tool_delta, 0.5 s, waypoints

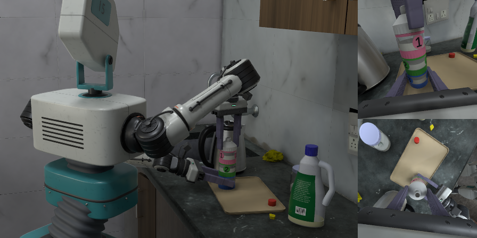R 186 489 1642, 0 100 0, -85 0 -52, 62. L 194 627 1642, 95 30 10, 11 0 -99, 62. Base. Camera 657, 0 23 97, 100 -1 0

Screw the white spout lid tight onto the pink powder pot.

R498499500501500464515 L500499500500500500492 B500500500
